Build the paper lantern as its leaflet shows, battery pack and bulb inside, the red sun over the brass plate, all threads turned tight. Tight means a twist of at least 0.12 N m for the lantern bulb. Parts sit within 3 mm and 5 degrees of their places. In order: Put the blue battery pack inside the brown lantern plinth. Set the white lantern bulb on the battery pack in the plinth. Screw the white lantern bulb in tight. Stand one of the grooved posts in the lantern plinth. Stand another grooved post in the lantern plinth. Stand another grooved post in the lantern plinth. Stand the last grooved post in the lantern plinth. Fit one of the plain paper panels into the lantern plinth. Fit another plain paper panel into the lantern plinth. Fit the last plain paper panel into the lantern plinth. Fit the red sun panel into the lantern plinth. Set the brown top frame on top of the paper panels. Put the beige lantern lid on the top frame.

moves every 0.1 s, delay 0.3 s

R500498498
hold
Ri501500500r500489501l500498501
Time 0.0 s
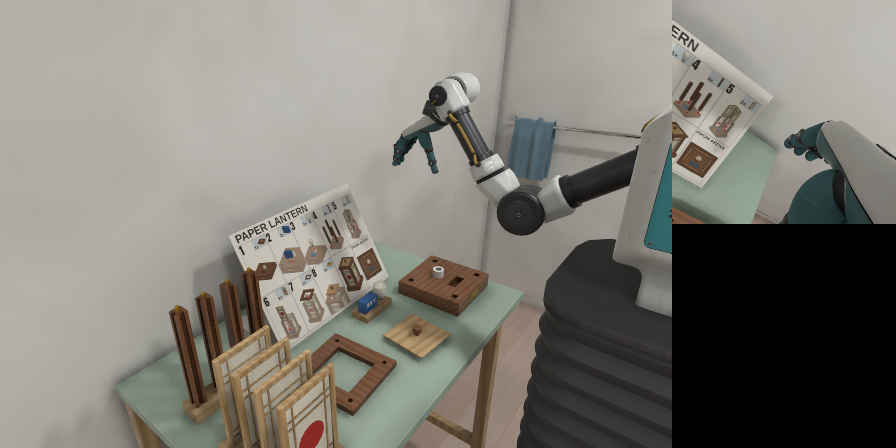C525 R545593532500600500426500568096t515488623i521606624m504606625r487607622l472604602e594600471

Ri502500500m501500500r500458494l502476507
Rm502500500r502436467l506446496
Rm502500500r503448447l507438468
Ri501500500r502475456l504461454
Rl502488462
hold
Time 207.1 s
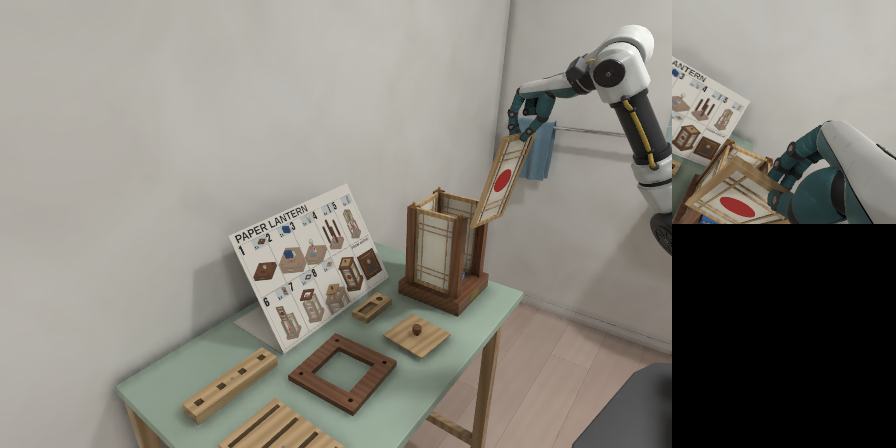C525 R590558478479595522441470575004t515537625i524556626m506555626r489543556l478541551e645586420

R495520524503496503500
R497519510
R500512502
R500505498
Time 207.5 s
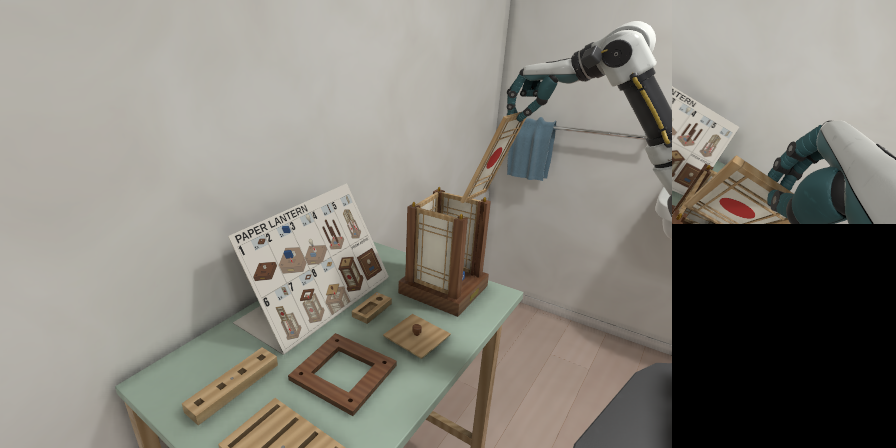C525 R591554493467591525435459564004t515537625i524556626m506555626r489543556l478541551e649580421

hold
hold
hold
hold
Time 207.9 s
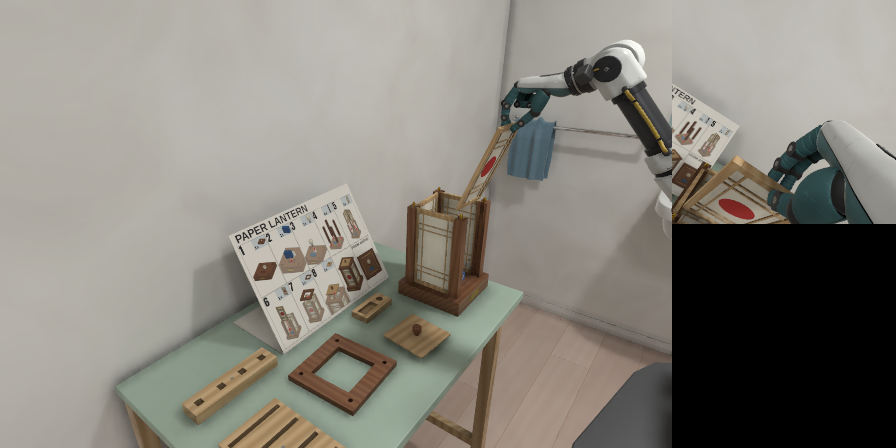C525 R591560496466590526435457563004t515537625i524556626m506556626r489543556l478541551e651583419

hold
hold
R502499496
R503500495501501501500
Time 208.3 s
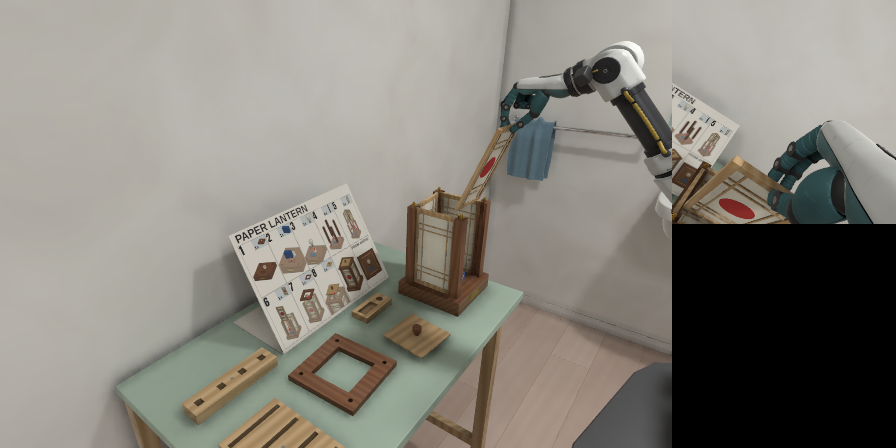C525 R590560496466590526435457563004t515537625i524556626m506556626r489543556l478541551e651583419

R504501495
R504501495
R504501494
R503501494
R503501494t501510497i498495498
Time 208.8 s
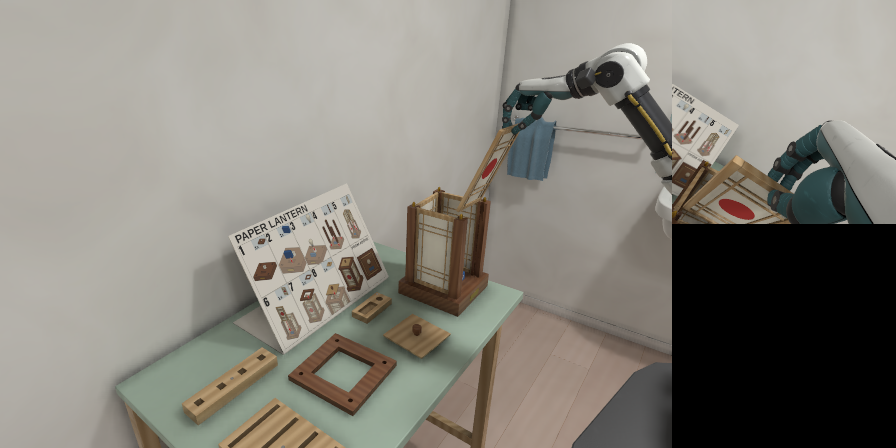C525 R591561495465590527436456563004t515537625i524556626m506556626r489543556l478541551e655583418

R504501495
R503501497
R501500500500500499500
R497499503499500498500
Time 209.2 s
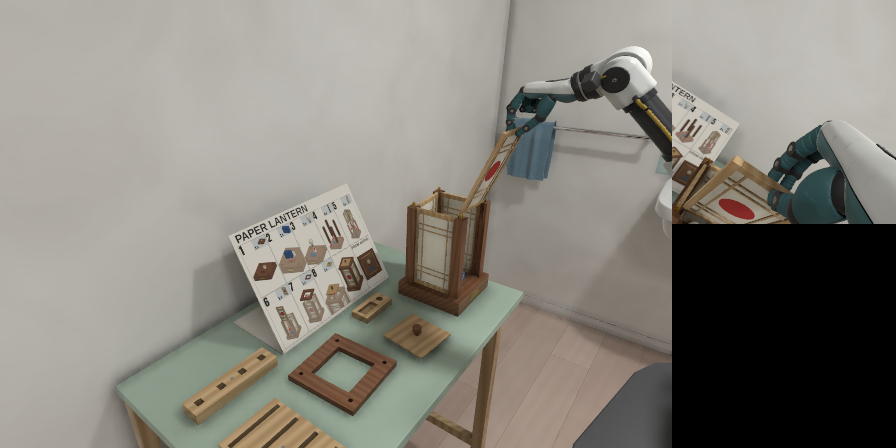C525 R593562493465590527436456563004t515537625i524556626m506556626r489543556l478541551e660582416

R496498503499499497500
R495499500500497497500
R497498498501496497500
R499498498501496497500
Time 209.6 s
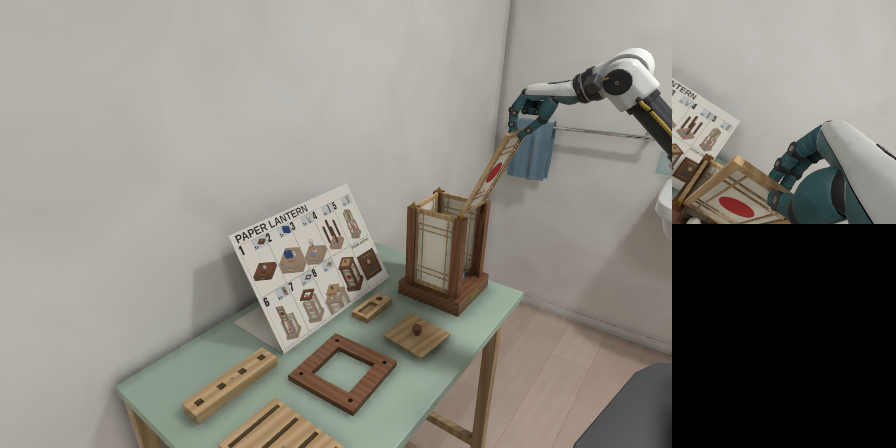C525 R594563494466590527435457563004t515537625i523556626m506555626r489543556l478541551e660582416

R498497498501497497500
R495498499
R492497499500500497500
R494498499
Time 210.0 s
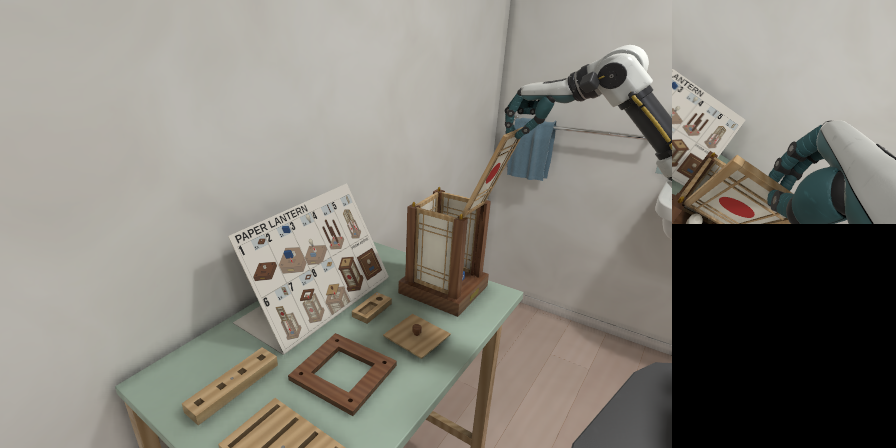C525 R593563494469591526431460560004t515537625i523556626m506555626r489543556l478541551e656582418

hold
hold
hold
hold
